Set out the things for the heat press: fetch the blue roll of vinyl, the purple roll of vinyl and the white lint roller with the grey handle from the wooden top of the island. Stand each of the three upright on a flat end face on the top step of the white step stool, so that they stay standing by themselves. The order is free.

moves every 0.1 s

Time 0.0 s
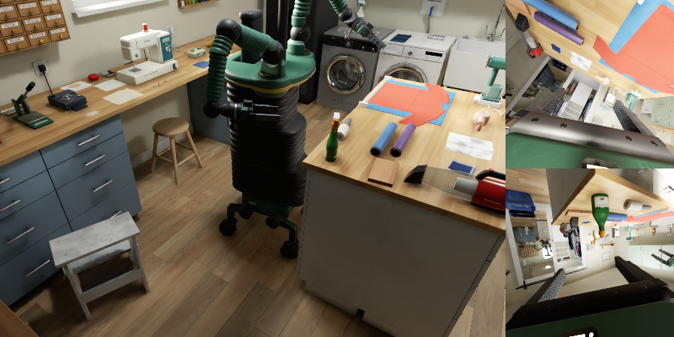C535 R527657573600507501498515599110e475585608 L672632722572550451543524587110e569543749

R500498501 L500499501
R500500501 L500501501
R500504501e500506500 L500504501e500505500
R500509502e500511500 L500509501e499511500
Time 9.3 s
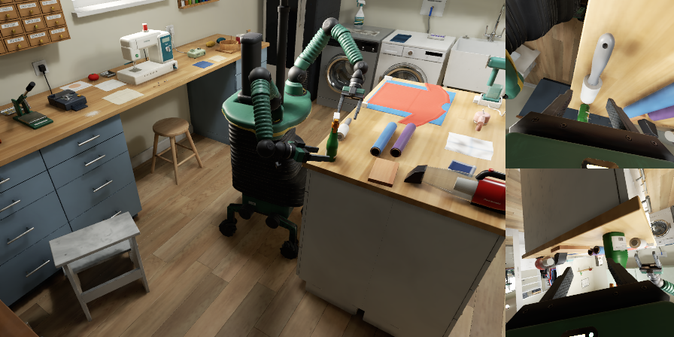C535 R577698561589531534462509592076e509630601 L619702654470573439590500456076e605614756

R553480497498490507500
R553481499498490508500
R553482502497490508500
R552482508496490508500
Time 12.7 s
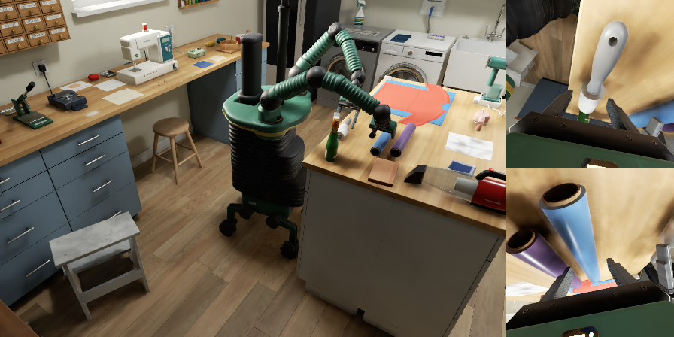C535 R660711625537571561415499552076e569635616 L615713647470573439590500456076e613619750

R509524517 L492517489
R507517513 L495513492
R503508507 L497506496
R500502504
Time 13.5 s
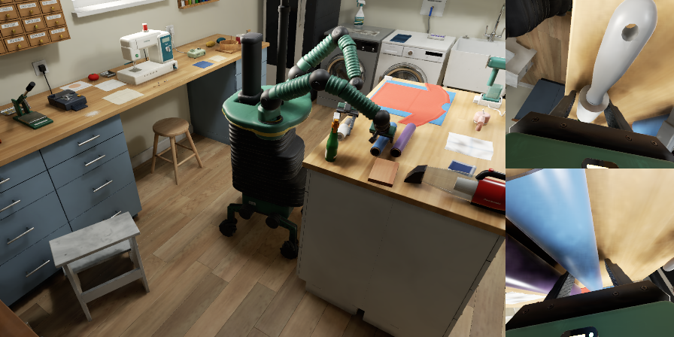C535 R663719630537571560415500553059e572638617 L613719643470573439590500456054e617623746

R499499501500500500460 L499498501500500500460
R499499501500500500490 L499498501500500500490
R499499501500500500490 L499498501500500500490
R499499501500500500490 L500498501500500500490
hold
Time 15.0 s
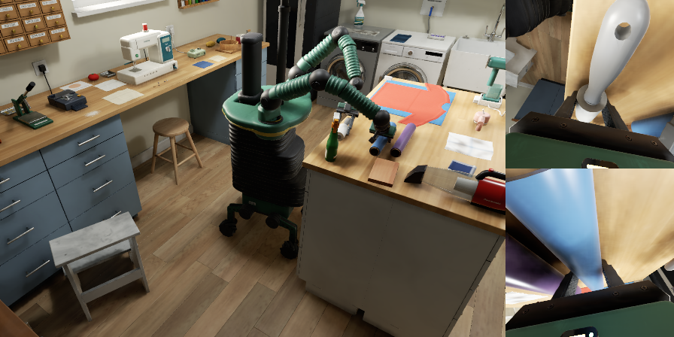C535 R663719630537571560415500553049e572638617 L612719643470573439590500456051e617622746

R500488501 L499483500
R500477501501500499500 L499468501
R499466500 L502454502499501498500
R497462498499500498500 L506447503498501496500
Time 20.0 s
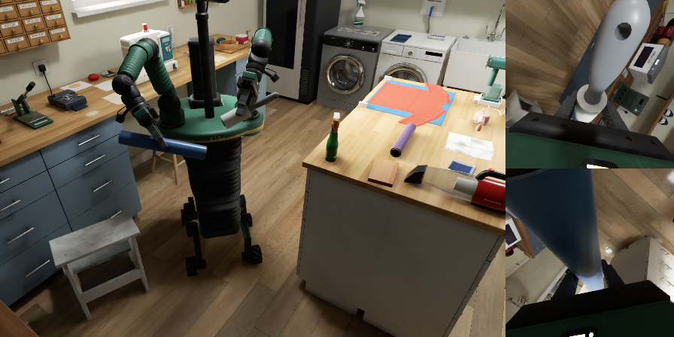C535 R417664514555571456492557582049e389606621 L482641529471570435486429431051e510606653

B483452435
B485457440
B486461447
B488466454
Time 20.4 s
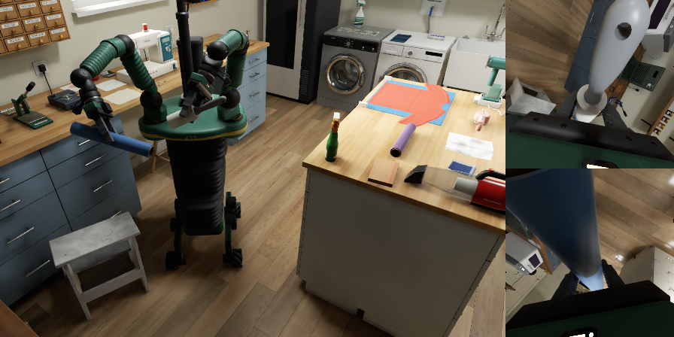C535 R370664524547571447506557582049e360606635 L437641526460570441474429434051e485606644

B491472461
B493478469
B495483477
B497489486
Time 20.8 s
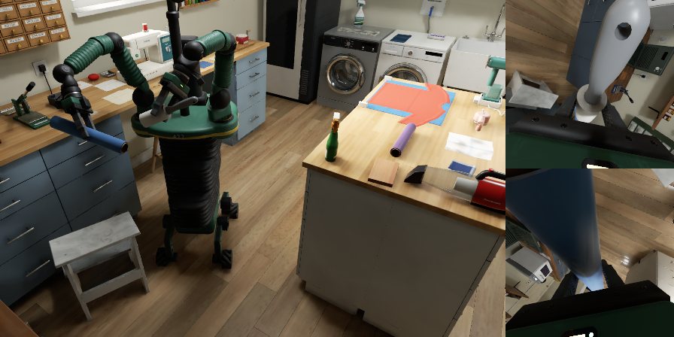C535 R348664531542571443513557581049e346606644 L415641528455570444469429437051e471606640

hold
hold
hold
R495508502497498504500 L493514507497506498500
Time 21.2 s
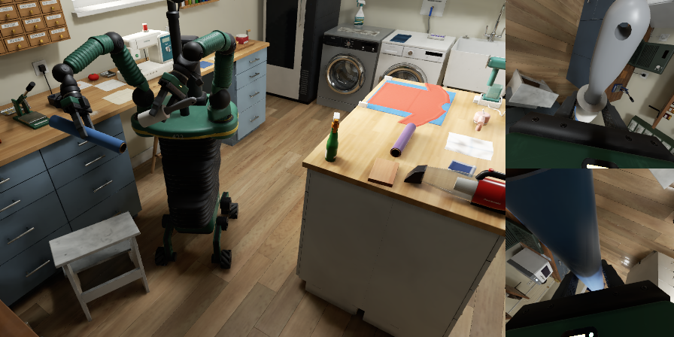C535 R348664531541571443513557581049e345606645 L415642528454569445468429437051e470606640

R484519504495496508500 L480529513495512494500
R478526505494494509500 L473537516493515493500
R478528504493494510500 L473539517493516493500
R480529503493494511500 L475541517493517493500
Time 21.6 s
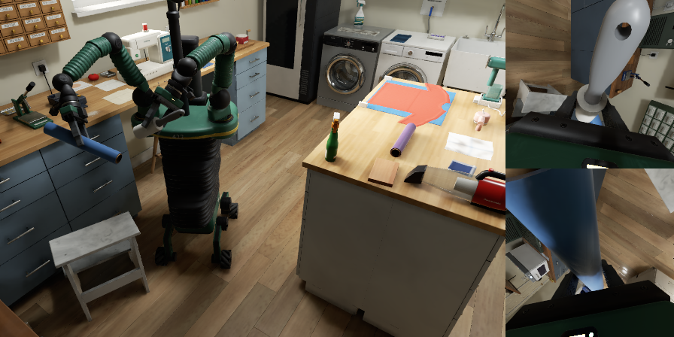C535 R339676532537570439498566575049e342607645 L403658534450569449449428453051e470606641

R481528504494494512500 L476541517492517493500
R480528504494494512500 L476541516492517493500
R480529504494494512500 L475541516492517493500e509510479
R480529504495494512500 L475541516492517494500
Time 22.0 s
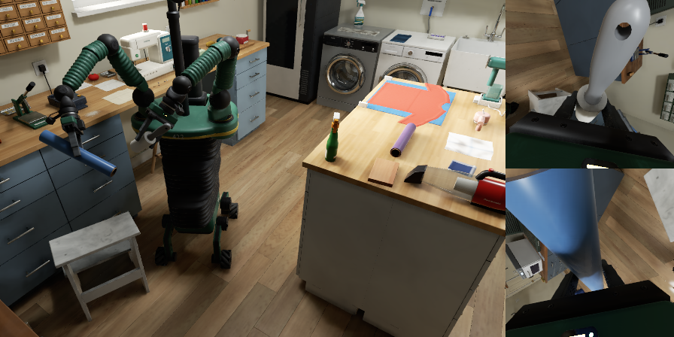C535 R331689533530571436480570568049e338608644 L392677540445569454432430477051e473608635

R480529504495494513500 L475541517492517494500
R480529504495494513500 L476541517492517494500
R479529505495494513500 L476541517492516494500
R479529505496493513500 L475541516491516494500
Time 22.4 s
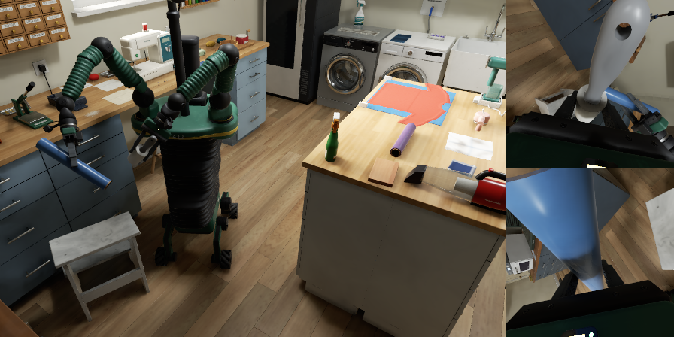C535 R322702534523571433461570560049e332611642 L382695546440569460424435503051e474613625

R480529504496493513500 L475542516491517494500
R480529504497494513500 L476542516491517495500
R480529504497494513500 L476542516491516495500
R480529504497494513500 L476542516491516495500
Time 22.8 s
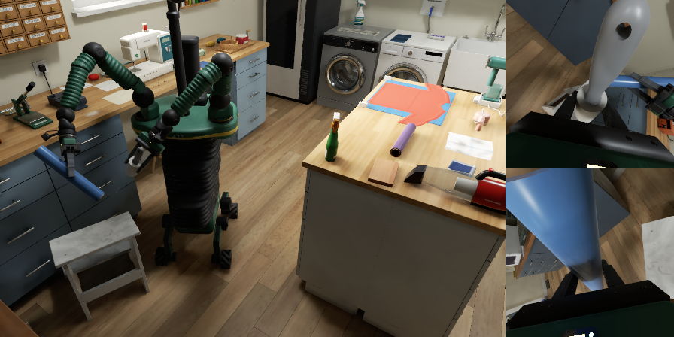C535 R313715535516571432443563552049e323616640 L370713552436569466423444530051e467619614

R480530505497494513500 L476542516491516495500
R480530505497493513500 L476542516490516496500
R480529504498493513500 L476542516490516496500
R480529504498494513500 L477542516490517496500
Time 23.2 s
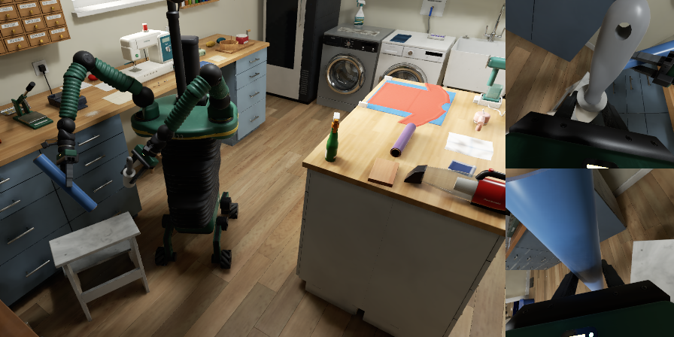C535 R304729536510571430427553544049e309626642 L359732559433569472430454555051e456628604

R480530504498494513500 L477543515490517496500
R480530504499494513500 L477543515490516497500
R480531504499493513500 L476543516490516497500
R481531504499493514500 L476543515490516497500
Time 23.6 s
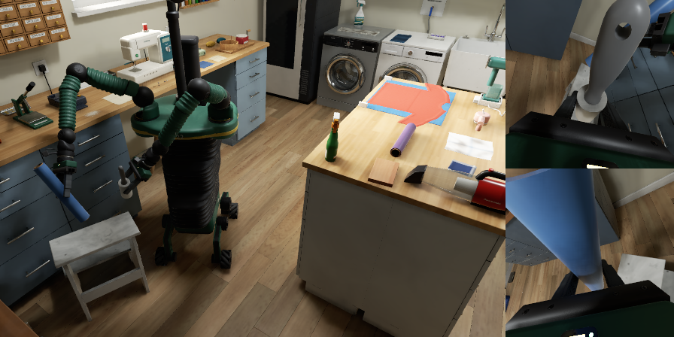C535 R295743538503571430415538535049e295641645 L349751565430569479445467576051e444641596

R480531505500494513500 L476544515490516497500
R481532505500494513500 L476544515489516498500e464537495
R480533505500494513500 L477545515489516498500e467539497
R480533504501494513500 L477545515489516498500
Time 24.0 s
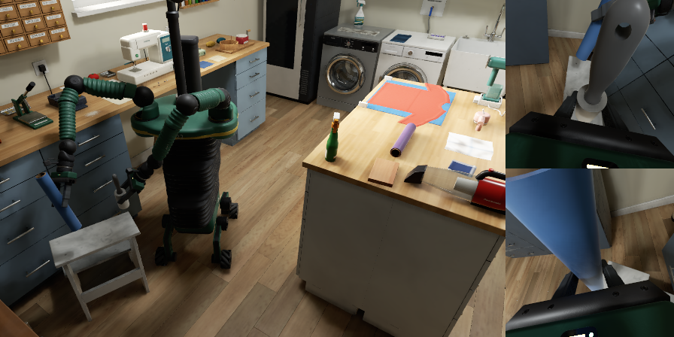C535 R286757539496571429406522527049e288656647 L338771571429569486464481592051e430657593

R481534504501494513500 L476546515489516498500
R483534504501495513500 L477547514490515499500
R484532504501495511500 L479547513490514499500
R487529504502496509500 L483542510492512500500
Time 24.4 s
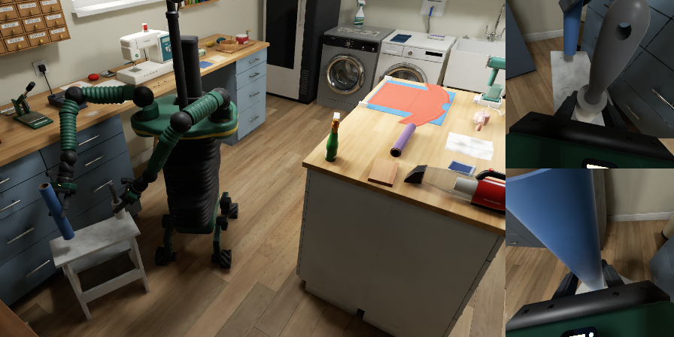C535 R278772540490571430402505519049e285669646 L328792577428569493486496599051e421677593

R491525503501497507500 L487535507494509500500
R496514502 L494519502
R499503502 L499505500
L501497499499500500500
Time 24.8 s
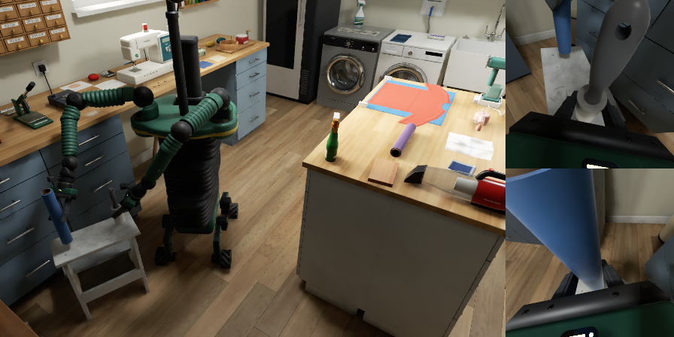C535 R276778540488570430402500518049e284676646 L325800579427568495492499600051e420690594

L502497500499500500500
hold
hold
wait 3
R499497501 L500497500
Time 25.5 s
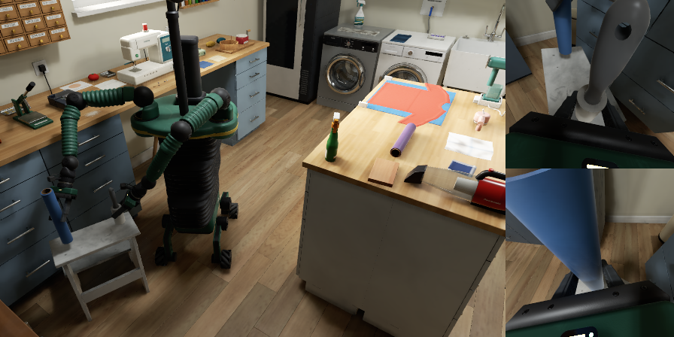C535 R276778540488571430402500518049e284676646 L325799578427568494492500600051e420689595

hold
hold
hold
R499509500501500501500 L498508501
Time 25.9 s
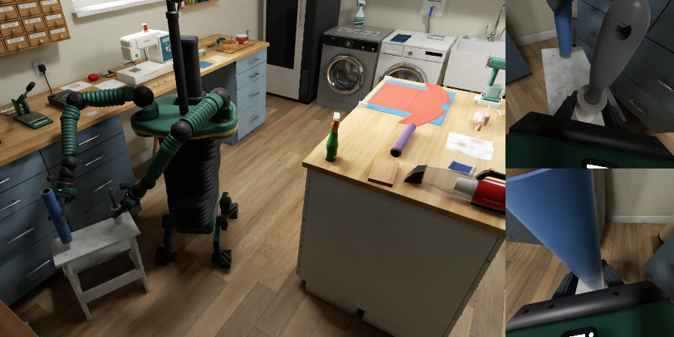C535 R276778540488571430402500518049e284676646 L325799578427568494492500600051e420689594

R497519500 L496518501
R497520500 L497520500
R499514501 L499515500
R501508502 L501509501
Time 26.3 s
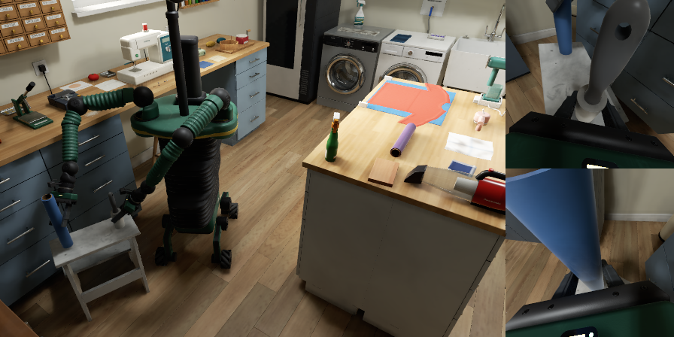C535 R275786540487571431402499517049e285683644 L323807578427568494492500600051e421699596

R501505501 L502505501
R500502500 L503505502
hold
hold
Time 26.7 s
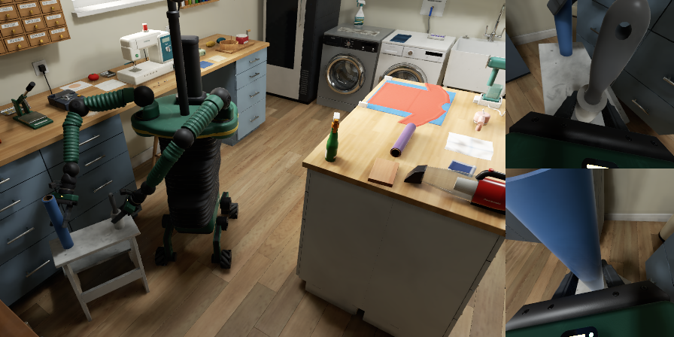C535 R275787540487571431402499518049e285685644 L323807578427568494492500600051e420701597

R501501500500500500527 L503505502500500500525
hold
hold
hold
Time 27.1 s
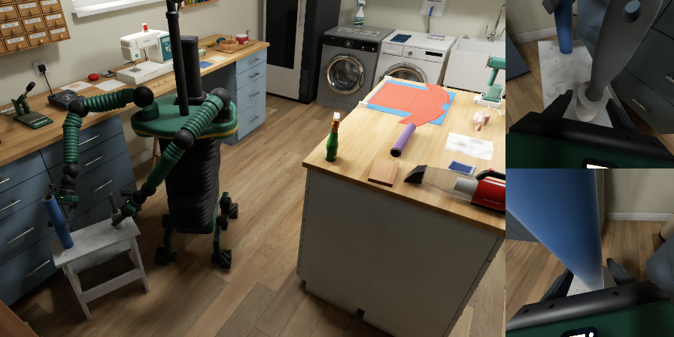C535 R275788540487571431402499517076e285685644 L323809578427568494492500600076e421702597

hold
hold
R501491507 L507490502
R504478517 L518476503
